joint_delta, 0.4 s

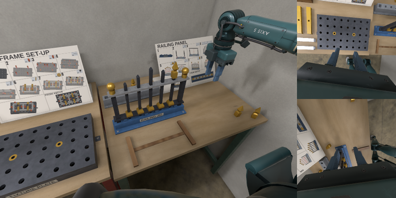R joints 106 66 -105 77 -84 92 103, 489 -466 246, 0 0 -100, -100 4 0, 43. L joints 138 71 -117 130 -81 82 47, 386 268 332, 34 -6 -94, -17 -99 0, 43. Torso joints 414. Base. Head -21 42. Camera 107 -30 568, 69 -26 -67, -35 -94 0

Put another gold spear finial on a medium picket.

R440579488468480434404500
